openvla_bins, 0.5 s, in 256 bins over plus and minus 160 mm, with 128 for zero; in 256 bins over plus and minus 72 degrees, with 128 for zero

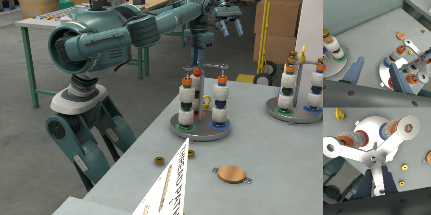R 134 -166 1372, 0 91 41, 62 32 -71, 22. L 294 -302 1495, 24 90 -36, -95 13 -30, 55. Base. Camera 698, 0 -91 -41

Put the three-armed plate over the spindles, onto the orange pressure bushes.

128 145 136 129 128 128 0 128 128 128 128 128 128 127 128 128 128
